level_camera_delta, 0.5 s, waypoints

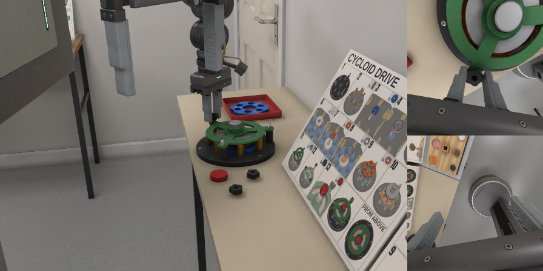R -40 133 505, 0 100 0, -74 0 -68, 110. L 2 441 1192, 0 100 0, -64 0 -77, 26. Base. Camera 511, -2 38 92, 100 5 0

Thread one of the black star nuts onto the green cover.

R501500500 L500501502500630499474 B500500500
